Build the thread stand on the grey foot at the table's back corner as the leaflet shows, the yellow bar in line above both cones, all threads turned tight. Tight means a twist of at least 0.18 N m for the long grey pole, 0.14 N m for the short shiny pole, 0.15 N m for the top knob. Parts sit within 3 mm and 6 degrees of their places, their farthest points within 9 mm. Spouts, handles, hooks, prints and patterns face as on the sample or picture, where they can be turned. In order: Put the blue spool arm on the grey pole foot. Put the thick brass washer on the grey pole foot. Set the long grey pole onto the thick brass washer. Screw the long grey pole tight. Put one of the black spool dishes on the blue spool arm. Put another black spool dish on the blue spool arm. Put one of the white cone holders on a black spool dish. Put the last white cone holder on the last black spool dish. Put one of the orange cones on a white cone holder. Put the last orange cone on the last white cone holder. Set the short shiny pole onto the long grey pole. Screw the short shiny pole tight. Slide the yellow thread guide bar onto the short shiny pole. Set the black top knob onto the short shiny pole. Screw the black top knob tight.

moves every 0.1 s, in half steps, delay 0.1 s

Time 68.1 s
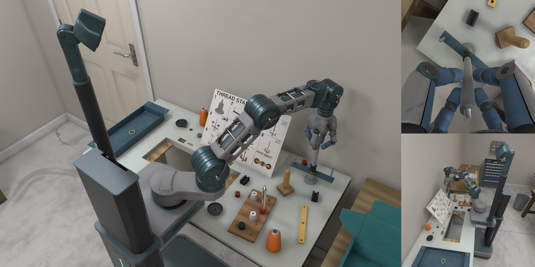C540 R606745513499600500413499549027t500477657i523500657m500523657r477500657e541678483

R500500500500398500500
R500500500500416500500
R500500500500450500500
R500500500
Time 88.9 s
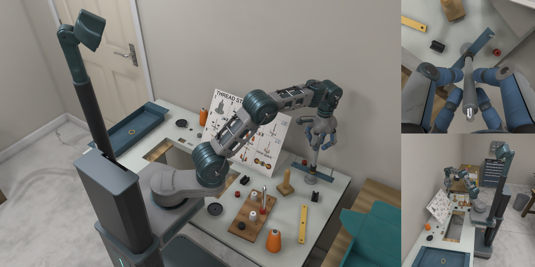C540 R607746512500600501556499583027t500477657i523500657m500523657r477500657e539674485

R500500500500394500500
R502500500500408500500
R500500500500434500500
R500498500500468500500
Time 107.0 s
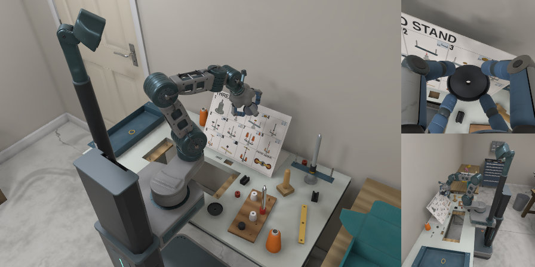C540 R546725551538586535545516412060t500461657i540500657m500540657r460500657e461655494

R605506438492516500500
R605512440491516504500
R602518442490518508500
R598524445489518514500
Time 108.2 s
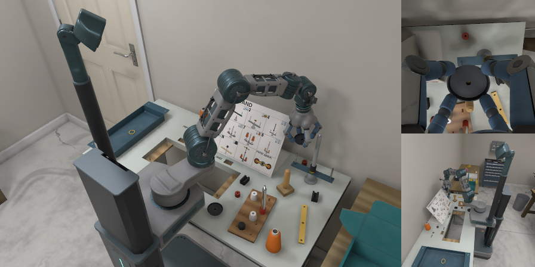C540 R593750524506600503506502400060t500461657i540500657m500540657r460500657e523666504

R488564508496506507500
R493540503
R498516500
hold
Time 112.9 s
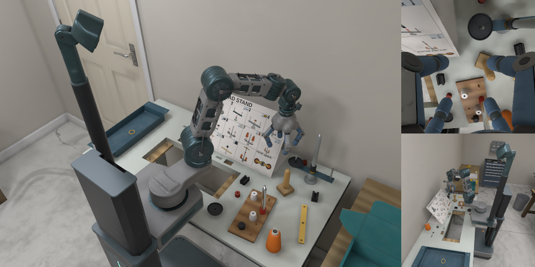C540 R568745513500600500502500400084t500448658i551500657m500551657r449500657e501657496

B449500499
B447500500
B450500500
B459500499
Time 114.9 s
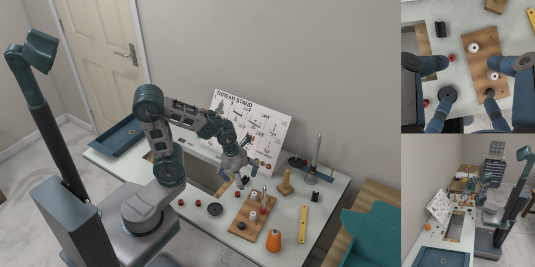C540 R520758482521597510500510401084t500448658i551500657m500551657r449500657e447653473

R425558486494502517500e503498533
R424560482489504522500e513500523
R427556478487504522500e521504517
R437556480490502520500e527508510
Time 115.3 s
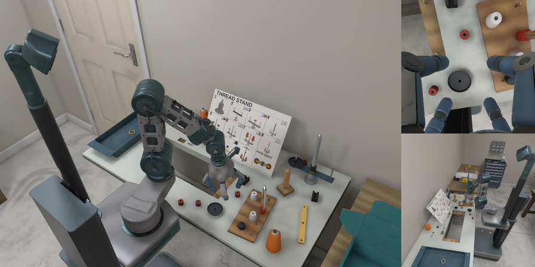C540 R504771479508600504497504400084t500448658i551500657m500551657r449500657e449653478

R451554481492502517500e534512505
R470550488e535514501
R485540495497500503500e531514500
R496524499
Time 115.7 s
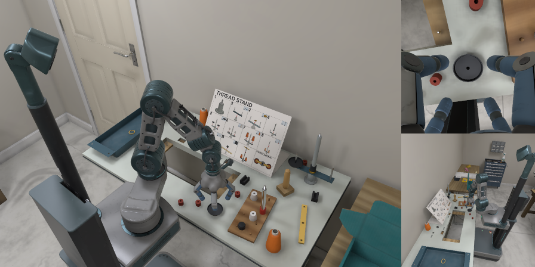C540 R496781476500600501496501400084t500448658i551500657m500551657r449500657e455655479

R500508500
hold
hold
hold
R500518498
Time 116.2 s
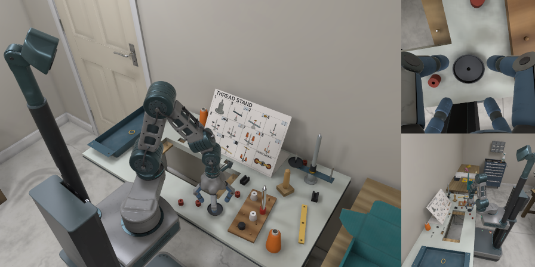C540 R496783476500600500496500400084t500448658i551500657m500551657r449500657e457656479

R500536498e527518500
R500548498e535526497
R498550500
R500544498
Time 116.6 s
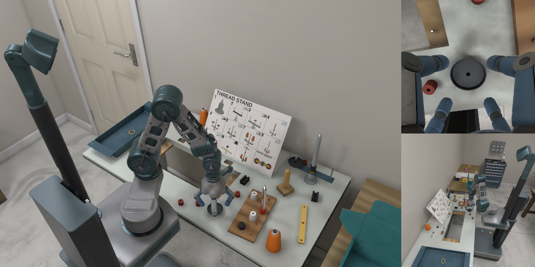C540 R496790475500600500496500400084t500448658i551500657m500551657r449500657e463660478

R500534498
R498518500
hold
R500500500
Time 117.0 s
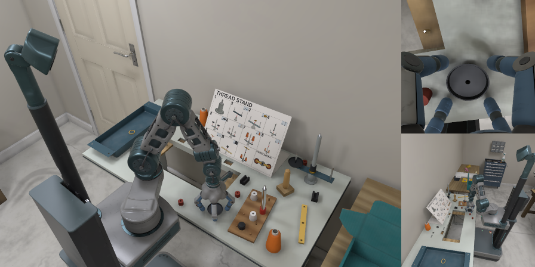C540 R496796475500600500496500400084t500448658i551500657m500551657r448500657e470664477

R500500500
hold
Rt500512500i489500500m500488500r511500500
hold
Rt500512500i488500500m500488500r512500500
Ri495500500m500496500r504500500
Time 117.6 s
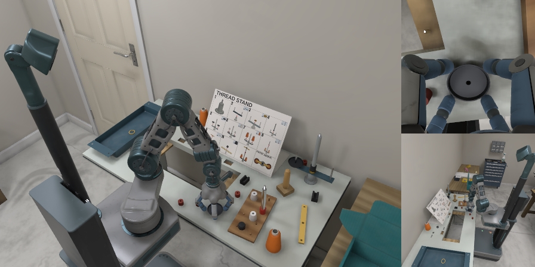C540 R496796475500600500496500400065t500459658i542500657m500542657r458500657e470664477

Rt500502499i498500499
R500502500t500506498i492500498m500491498r507500498
Rt500510497i486500496m500485496r514500496
Rt500511497i484500496m500483495r516500496
Rr515500496
hold
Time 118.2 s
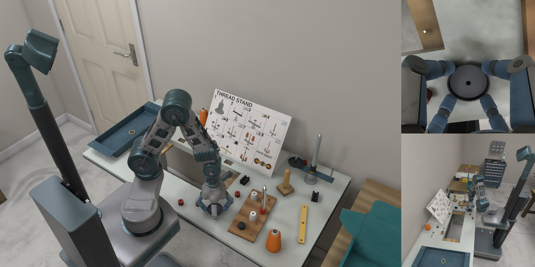C540 R496796475500600500496500400062t500460657i541500657m500542657r459500657e470664477

Ri485500495
hold
R500488500e481496502
R500466500
R494436499e417472505
R483410492e385466504
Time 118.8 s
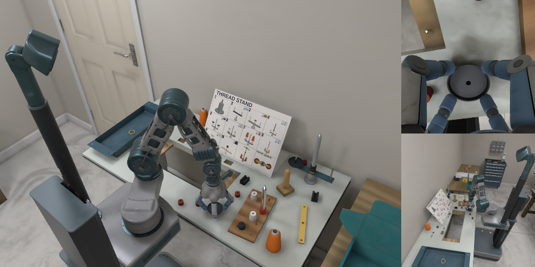C540 R496792475500600500496500400062t500460657i541500657m500542657r459500657e461661478

R472394486
R467394481
R471412482
R474438486
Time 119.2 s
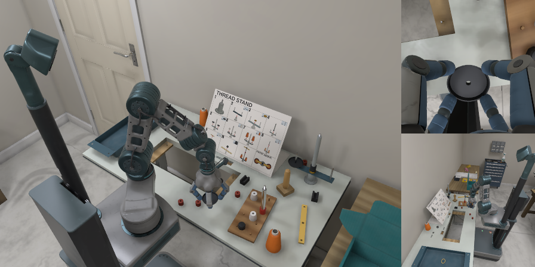C540 R491773473501600501496501400062t500460657i541500657m500542657r459500657e441655479

R482464490
R493484494
hold
hold
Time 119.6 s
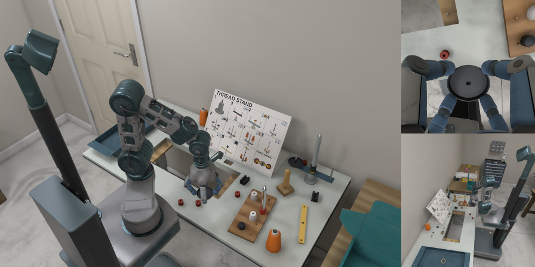C540 R487763471500600501496501400062t500460657i541500657m500542657r459500657e431653480

hold
B503500496
B511500483
B523499465
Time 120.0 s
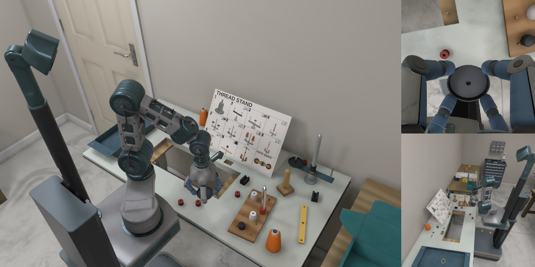C540 R487763471500600501496501400062t500460657i541500657m500542657r459500657e431654480

B533498449
R504502501 B540498441
Ri485501496m500483495r514501496 B543498438
B543498438
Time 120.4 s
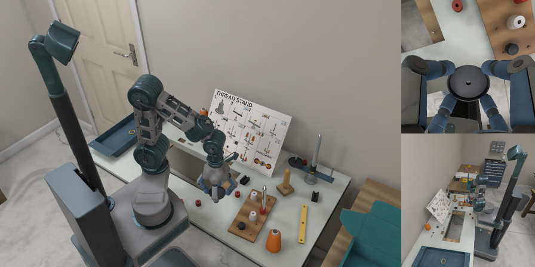C540 R505763470500600500480500402062t500460657i541500657m500542657r459500657e454654490

Ri485501496r514501496 B538498443
R500500498i485501496r514501496 B530499456
Ri485501496r514501496 B520499472
Ri485501496r514501496 B508500489
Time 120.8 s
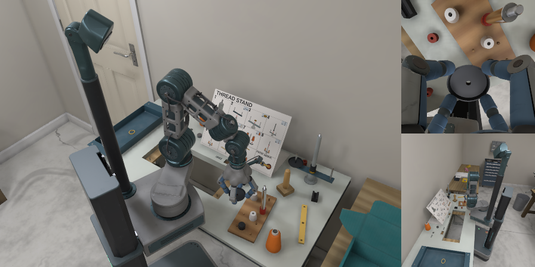C540 R521764467500600500464500407062t500460657i541500657m500542657r459500657e472654494

R498498502i485501496r514501496
Ri485501496r514501496
Ri485502496r514502496
Ri485502496m501483495r514502496
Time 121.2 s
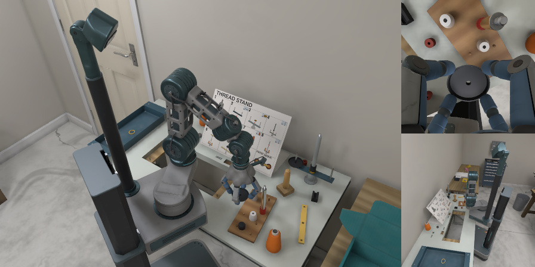C540 R522763467500600500464500407062t500460657i541500657m500542657r459500657e472654494

Ri485502496m501483495r514502496
Ri485502496m501483495r514502496
Ri485502496m501483495r514502496
Ri485502496m501483495r514502496
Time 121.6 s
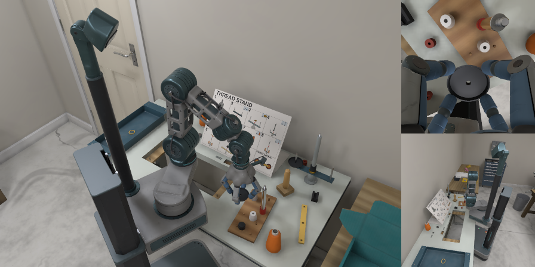C540 R522763467500600500464500407062t500460657i541500657m500542657r459500657e472654494

Ri485502496m501483495r514502496
Ri485502496m501483495r514502496
R506492493500498498500i485502496m501483495r514502496
R518478483501496496500i485502496m501483495r514502496
R535462471499496494500i485502496m501483495r514502496
R551446462500494490500i485502496m501483495r514502496
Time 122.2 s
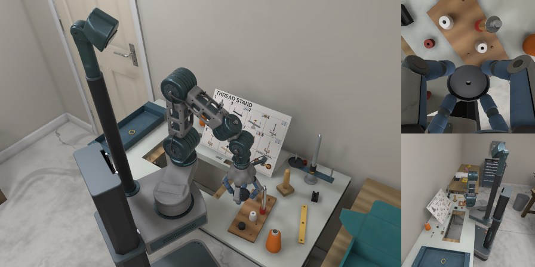C540 R524761465502600501465501406062t500460657i541500657m500542657r459500657e472653494

R562434456499494485500i485502496m501483495r514502496
R571428454499492485500i485502496m501483495r514502496
R579428457497492485500i485502496m501483495r514502496
R584430463497492483500i485502496m501483495r514502496
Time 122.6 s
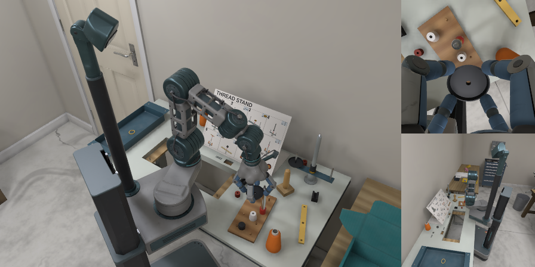C540 R536748457510599500469503405062t500460657i541500657m500542657r459500657e475653493

R588432470497490483500i485502496m501483495r514502496
R593436477495488485500i485502496m501483495r514502496
R599442486495488487500i485502496m501483495r514502496
R605448496497486487500i485502496m501483495r514502496
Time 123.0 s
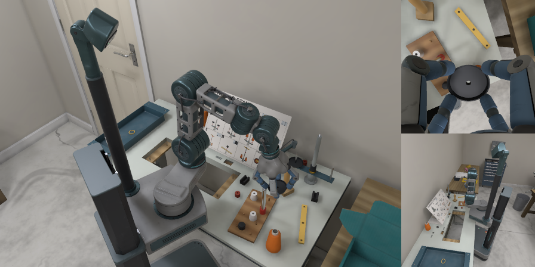C540 R558732449522597498478503403062t500460657i541500657m500542657r459500657e485654487

R609458509498484489500i485502496m501483495r514502496
R612470520497484493500i485502496m501483495r514502496
R613484536497482497500i485502496m501483495r514502496
R610502552498482502500i485502496m501483495r514502496
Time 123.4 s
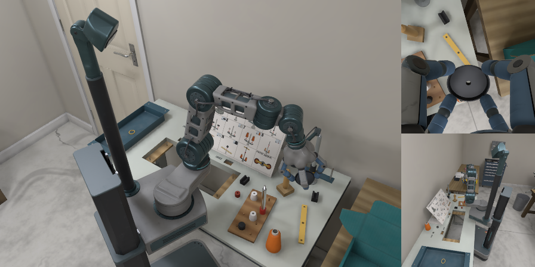C540 R578724451527596499488502401062t500460657i541500657m500542657r459500657e496655482

R601520562499484504500i485502496m501482495r514502496
R592534569500486508500i485503496m501482495r514503496
R580544574500486510500i485503496m501482495r514503496e589546506
R574554577499486512500i485503496m501483495r514503496
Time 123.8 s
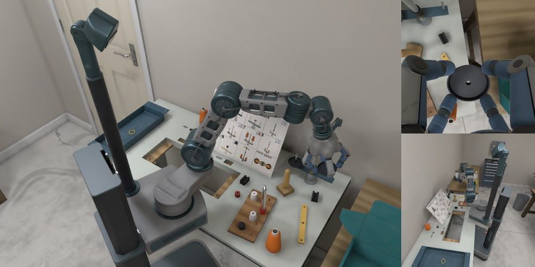C540 R600727463523597501499501400062t500460657i541500657m500541657r459500657e515661479

R563562581499488514500t500509498i485503496m501483495r514503496
R557568579499490514500i485503496m501482495r514503496
R549574578499492514500t500509497i485503495m501482494r514503495
R543578579497492514500i485503496m501483494r514503496
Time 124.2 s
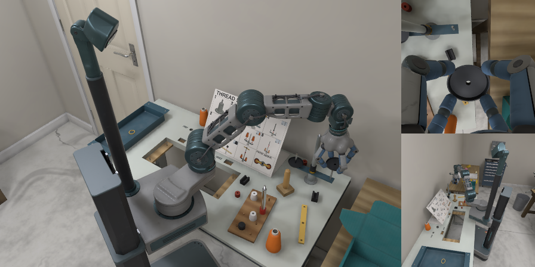C540 R614740480512599502508501400062t500460657i541500657m500541657r459500657e534673482

R538576573498494512500i485503496m501483494r514503496
R529572565500494510500i485503496m501483495r514503496
R520560549501494506500i485503496m501483495r514503496
R512544529499496504500i485503496m501483495r514503496
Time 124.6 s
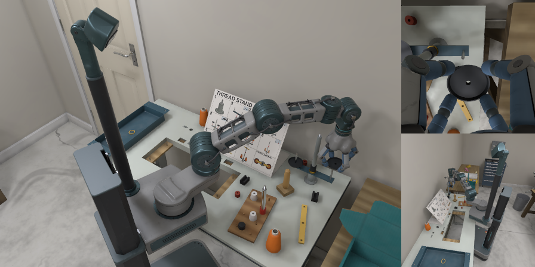C540 R622757497501600501514500401062t500460657i541500657m500541657r459500657e550691488

R505526513t500509498i485503496m501483495r514503496
R501510504i485503496m501483495r514503496
Ri485503496m501483495r514503496
Ri485503495m501483494r514503496
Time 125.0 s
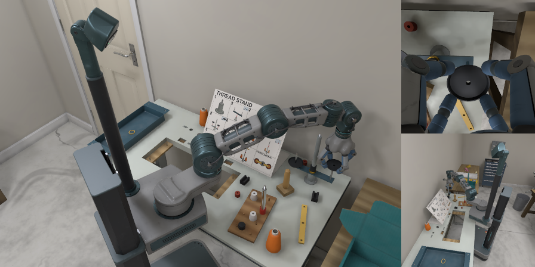C540 R623762500500600500515500401062t500460657i541500657m500541657r459500657e552693489

Ri485503495m501483494r514503496
R500502500i485503495m501483494r514503496
R499510504i485503496m501483495r514503496
R501518506i485503496m501483495r514503496
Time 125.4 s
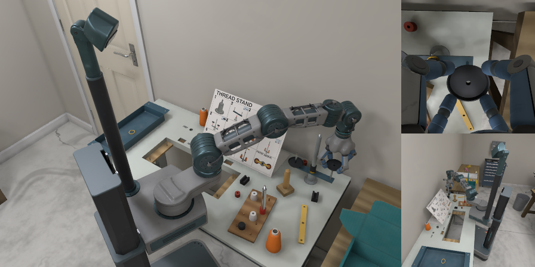C540 R623763499500600500515500401062t500460657i541500657m500541657r459500657e551693489

R501528506i485503496m501483495r514503496
R500536502i485503496m501483495r514503496
R500546500i485503496m501483495r514503496
R500550500i485503496m501483495r514503496
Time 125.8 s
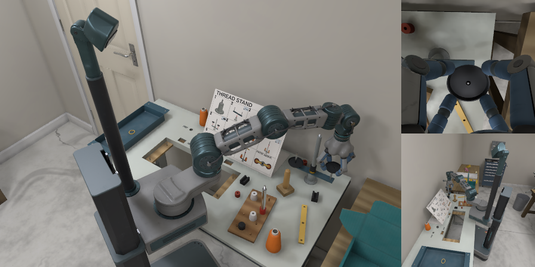C540 R623769500500600500515500401062t500460657i541500657m500541657r459500657e552696490

R500548500i485503496m501483495r514503496
R500544500i485502496m501483495r514503496
R500536498i485502496m501483495r514502496e502518502
R500528498i484502496m501483495r514502496e500516502
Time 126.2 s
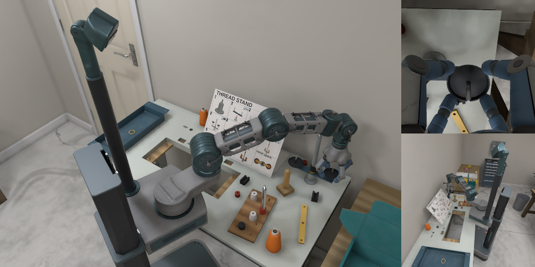C540 R623778500500600500515500401062t500460657i541500657m500541657r459500657e553699490

R500514500502498498500i484502496m502483495r514502496e500510500
Ri484502495m502483495r514502496e498502500
R500500500500500500500i484502495m502483495r514502496
Ri484502495m502483495r514502496
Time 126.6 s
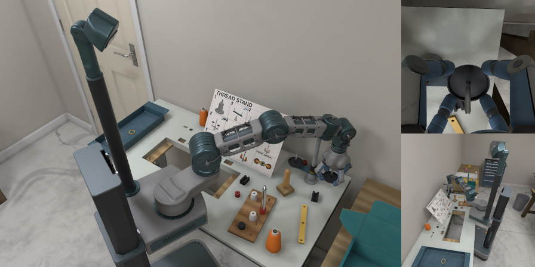C540 R623782500500600501516501401062t500460657i541500657m500541657r459500657e553701490

Ri485502495m502483495r514502496
Rt500505499i492501498m501491498r507501498
R500498500t500501500i500500501m500499500r501500500
Rt500498500i502500500m500502500r498500500
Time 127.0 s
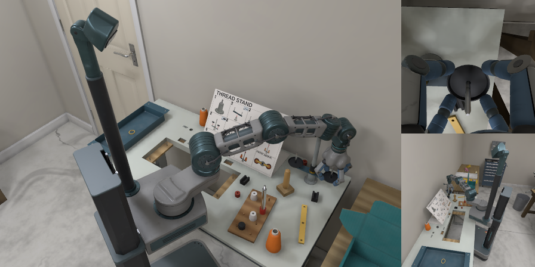C540 R623782500500600501515501401063t500459657i541500657m500542657r459500657e553701490

R500496500t500496500i504500500m500504500r496500500
R500484500t500493500i506500499m500506500r494500500
R500466500
R499442494500502498500t500497500i503500500m500502500
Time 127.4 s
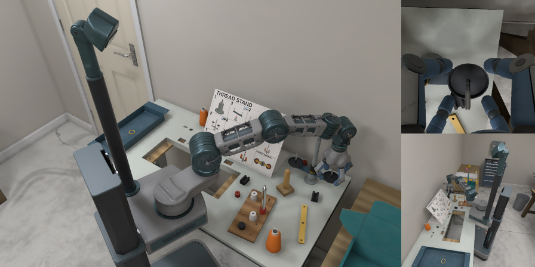C540 R623780500500600501515501401074t500454658i546500657m500546657r454500657e553700490

R500422482501504496500
R496406469504506491500
R489400457507510485500
R477398456508512479500
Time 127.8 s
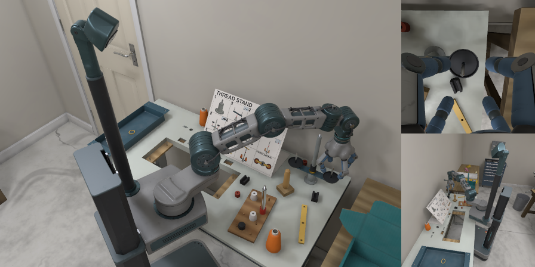C540 R622760494507600503511503401076t500452658i548500657m500548657r452500657e546687487

R467400462509512475500
R455406472511514476500
R443414482515516477500
R430422491517516477500
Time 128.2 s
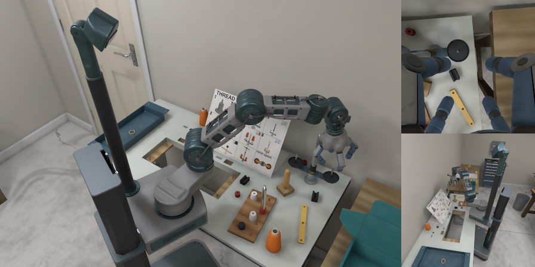C540 R614740488526596510501510401076t500452658i548500657m500548657r452500657e525669485

R420430499517514477500
R409440505516514481500
R396452511517514487500
R385470514516512491500
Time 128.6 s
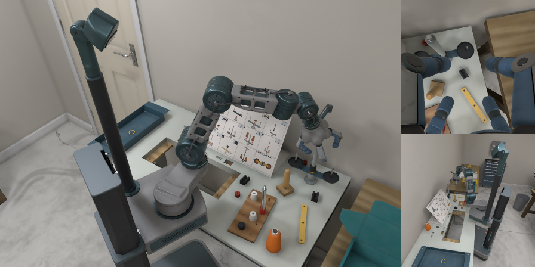C540 R595726489542589518493523403076t500452658i548500657m500548657r452500657e498657488

R376490515513508497500
R375512512510506502500
R378532509507506508500
R383552504501504513500
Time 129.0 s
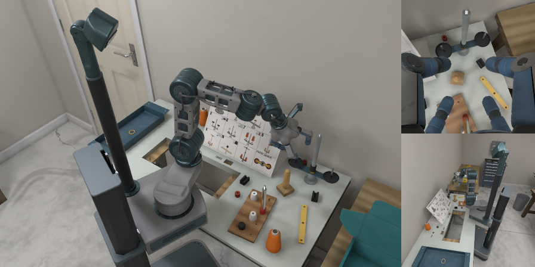C540 R569727492545586523488531406076t500452658i548500657m500548657r452500657e474653494

R392568500499500516500
R404582492497500516500
R413592484495500515500e477500501
R423600480495500515500e496500491
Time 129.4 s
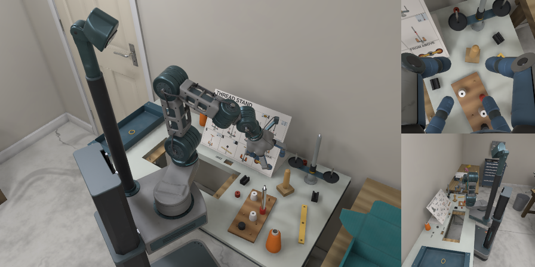C540 R548744491537590521485528405076t500452658i548500657m500548657r452500657e464653498

R429606477495500515500e514502481
R446608474495500513500e531506470
R458608475496500509500e548512459
R474594480497500505500e551518460
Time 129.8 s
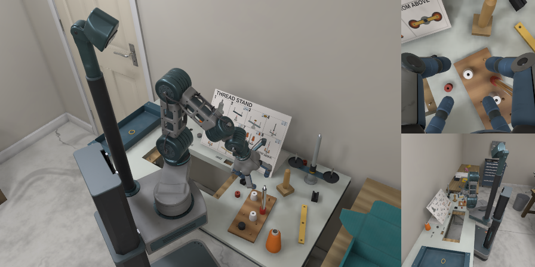C540 R535767486529594519483525405076t500452658i548500657m500548657r452500657e470654492

R492572490497500503500e544520468
R500542498e528516481
R502518500e512508492
hold
